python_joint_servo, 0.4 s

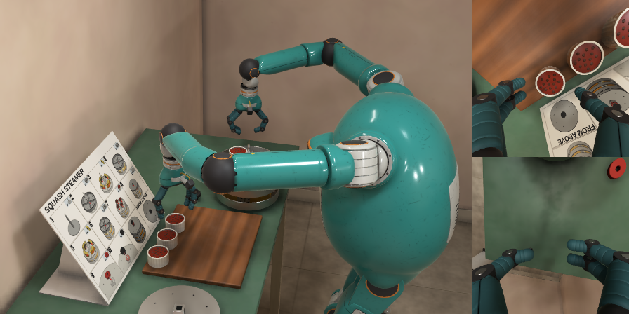R joints 82 69 -72 97 93 -83 19, 485 -276 103, 1 1 -100, 89 45 1, 45, tips 0 -32 130, 12 31 131, -12 31 131. L joints 87 57 -79 86 -87 81 107, 522 220 85, 1 0 -100, 51 86 1, 77, tips 0 48 146, 12 -47 147, -12 -47 147. Torso joints 482. Base. Camera -160 1551 1097, 31 -82 -49, -93 -36 2
right.servo_j([1.430, 1.200, -1.262, 1.689, 1.618, -1.454, 0.333])
right.gripper.move(0.045)
right.move_thumb(0.000, -0.032, 0.130)
right.move_index(0.012, 0.031, 0.131)
right.move_middle(-0.012, 0.031, 0.131)
left.servo_j([1.525, 0.997, -1.375, 1.507, -1.524, 1.415, 1.862])
left.gripper.move(0.077)
left.move_thumb(0.000, 0.048, 0.146)
left.move_index(0.012, -0.047, 0.147)
left.move_middle(-0.012, -0.047, 0.147)
torso.move(0.482)
base.move(0.000, 0.000, 0.000)

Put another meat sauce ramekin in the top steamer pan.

right.gripper.move(0.046)
right.move_index(0.012, 0.030, 0.131)
left.servo_j([1.516, 0.991, -1.379, 1.505, -1.535, 1.404, 1.864])
left.gripper.move(0.078)
